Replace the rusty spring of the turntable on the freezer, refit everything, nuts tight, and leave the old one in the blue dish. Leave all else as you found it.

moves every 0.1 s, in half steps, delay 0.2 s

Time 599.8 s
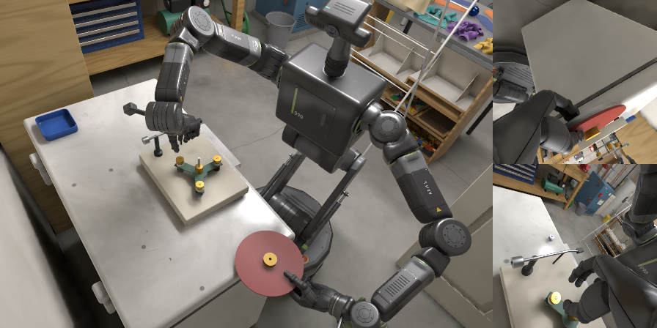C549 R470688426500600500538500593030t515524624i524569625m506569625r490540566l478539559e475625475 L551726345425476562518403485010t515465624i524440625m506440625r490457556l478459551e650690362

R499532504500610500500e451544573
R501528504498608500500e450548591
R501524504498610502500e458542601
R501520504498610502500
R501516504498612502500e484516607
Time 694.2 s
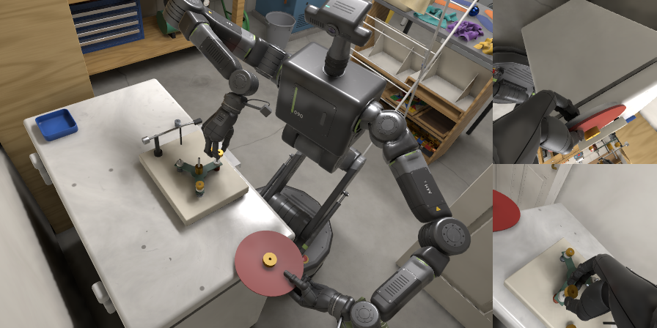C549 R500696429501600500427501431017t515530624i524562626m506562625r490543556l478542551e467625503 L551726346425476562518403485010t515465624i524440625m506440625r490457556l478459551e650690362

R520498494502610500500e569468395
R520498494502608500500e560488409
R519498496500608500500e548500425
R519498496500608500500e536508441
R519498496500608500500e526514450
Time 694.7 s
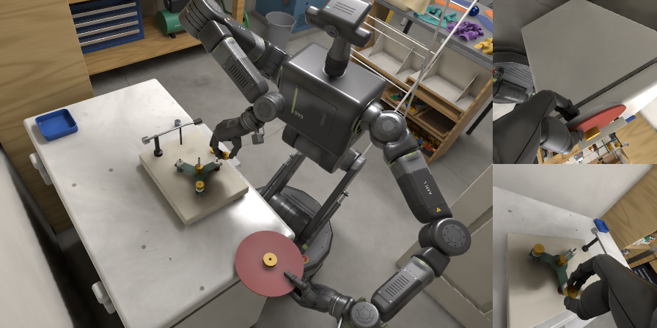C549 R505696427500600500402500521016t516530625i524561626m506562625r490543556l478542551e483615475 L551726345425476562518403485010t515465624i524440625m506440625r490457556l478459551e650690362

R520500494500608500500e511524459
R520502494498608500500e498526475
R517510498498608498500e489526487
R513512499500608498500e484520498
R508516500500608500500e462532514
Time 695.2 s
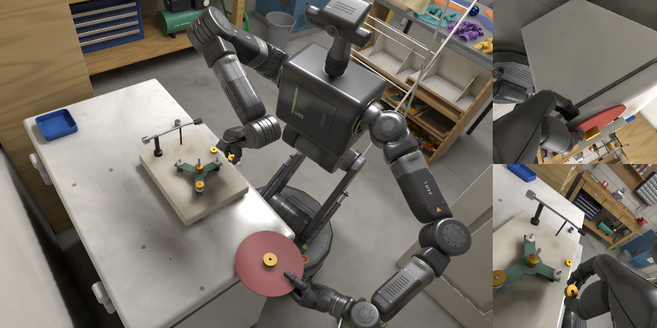C549 R510697424500600500463500593016t516530625i524561626m506561625r490543556l478542551e488619463 L551726345425476562518403485010t515465624i524440625m506440625r490457556l478459551e650690362

R506518501500606500500e451536526
R503518503500602500500e454524539
R501518504500592500500e464510543
R499518504498568500500e475502535
R501522504498544500500e483506521
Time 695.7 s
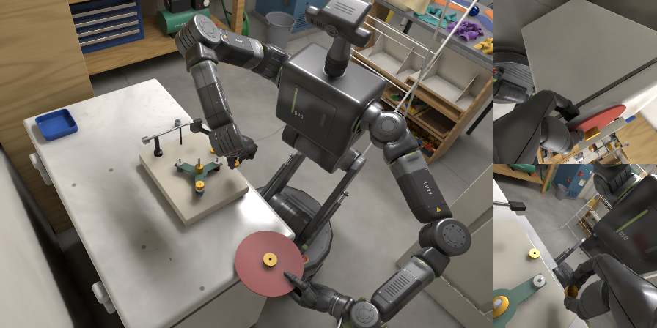C549 R512702424500600500561500579016t516530625i524561626m506561625r490543556l478542551e478626470 L551726345425476562518403485010t515465624i524440625m506440625r490457556l478459551e650690362

R502536502t500510497i499493498m500497499
R502546502500504500500t500509497i499494498m500498499
R500540502
R499526504498500500500
R499510504m500497499r500500501
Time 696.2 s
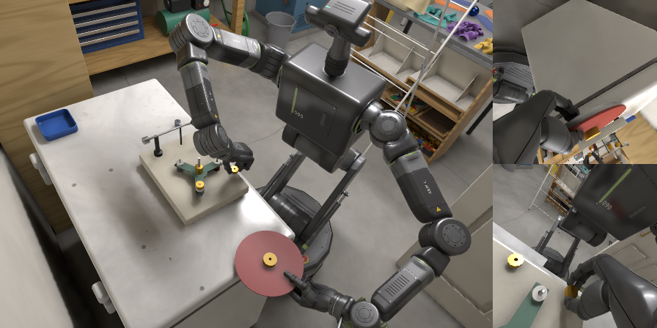C549 R512711424500600500580500560017t515530624i524561626m506562625r490543556l478542551e475630471 L551726345425476562518403485010t515465624i524440625m506440625r490457556l478459551e650690362

hold
hold
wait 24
Rt502509498
hold
Rt501506499i499496499m500498499
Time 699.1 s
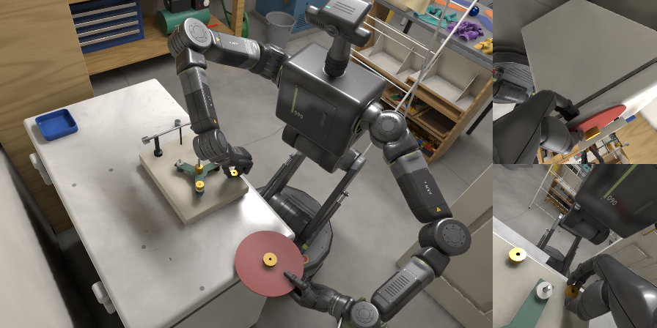C549 R512713424500600499580500560017t515530624i524561626m506562625r490543557l478542551e474630471 L551726345425476562518403485010t515465624i524440625m506440625r490457556l478459551e650690362

Rt500501500i500499500m500499500
Rt500499500i500501500m500501500
Rt500499500i500502500m500502500
Rt500498500i500502500m500503500
Rt500498500i500503500m500503500
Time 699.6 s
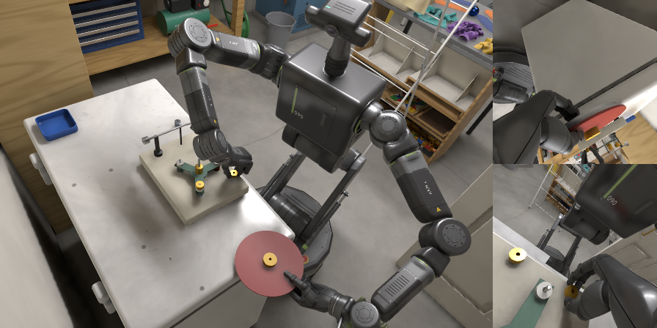C549 R512713424500600499580500560019t515529625i525562626m506562625r490543557l478542551e474630471 L551726345425476562518403485010t515465624i524440625m506440625r490457556l478459551e650690362

Rt500495500i500507500m500506500r500499502l500499502
Rt500497500i499505500l500499503
Rm500503500r500498506l501497504
Rr500499504l501499505
R499492504i500500499
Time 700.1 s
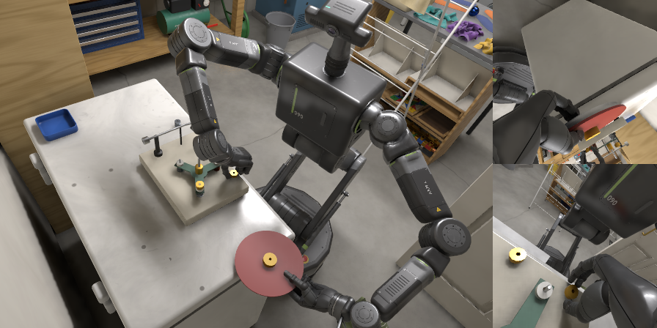C549 R512713424500600499580500560030t515524625i524569626m506569625r490542558l478541553e474630471 L551726345425476562518403485010t515465624i524440625m506440625r490457556l478459551e650690362

R499476504r500500502l500500503
R502454502500502500500
R502436502500510500500r500500502l500500502
R492430498500524500500r500500502
R475440484500548500500
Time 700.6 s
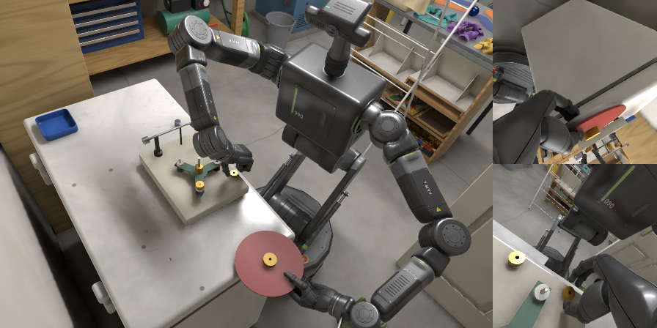C549 R512709424500600500580500559030t515524625i524569625m506569625r490541563l479539558e474628472 L551726345425476562518403485010t515465624i524440625m506440625r490457556l478459551e650690362

R456460467500570500500r500500502e480500545
R442480458500588500500e467522546
R435494452500598498500e467526546
R433498450500600500500e478514544
R437500451500600500500e482510541
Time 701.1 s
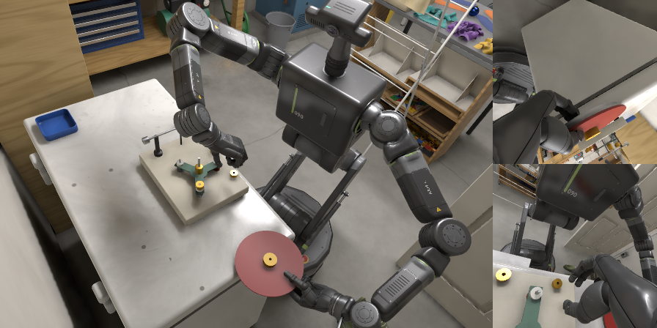C549 R504697417500600500599501515030t515524625i524569625m506569625r490541566l479539559e471626483 L551726345425476562518403485010t515465624i524440625m506440625r490457556l478459551e650690362

R441500454498600502500e485508540
R449508464498598502500e490502537
R470524479498592502500e497492532
R488532491498580500500e512470519
R500528500498558500500e522460503
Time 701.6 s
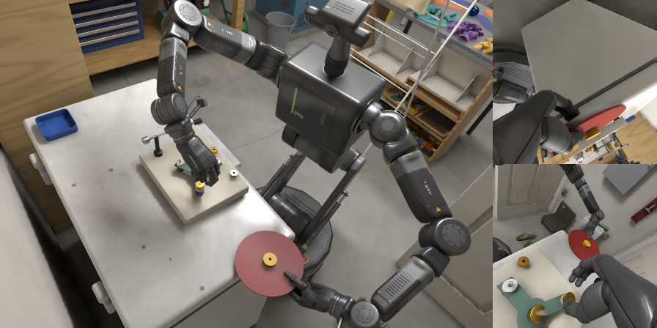C549 R487698404500600500567500426030t515524625i524569625m506569625r490541566l479539559e466628495 L551726345425476562518403485010t515465624i524440625m506440625r490457556l478459551e650690362

R502520502500534502500
R501510504500514502500
R501502504 Li494530484
hold
hold
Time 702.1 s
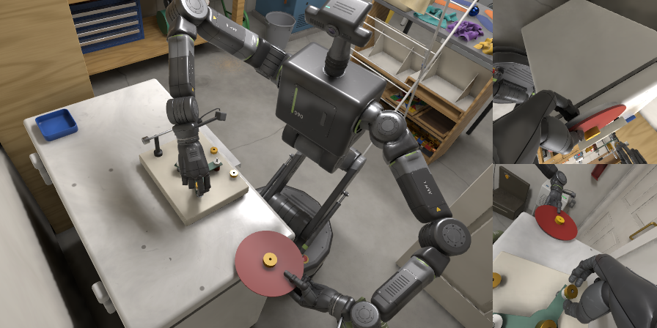C549 R487704403500600500536500407030t515524625i524569625m506569625r490541566l479539559e470622495 L551726345425476562518403485010t515465624i524440625m506440625r490457556l478459551e650690362

Li494529484
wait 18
Rt500503500i500498500m500497500
Rt500506500i500496500m500495500
Rm500495500
Rt500505500i500496500m500495500 Li494530484
Rt500502500i500496500m500495500
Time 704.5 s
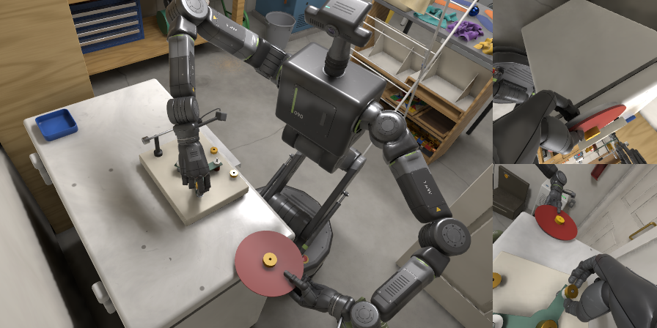C549 R487704403500600500536500407023t515528625i524567625m506566625r490541566l479539559e470622495 L551726345425476562518403485010t515465624i524440625m506440625r490457556l478459551e650690362

Rt500499500m500499500
Ri500496500
Rt500503499i499500500m500498499
R499498504t501510498i499498499m500495498r500500499l500500499
Rt501514496i499496498m500493497r500500497l501500497
Rt501512497
R500496502500492500500i499495499m499493498r500500497
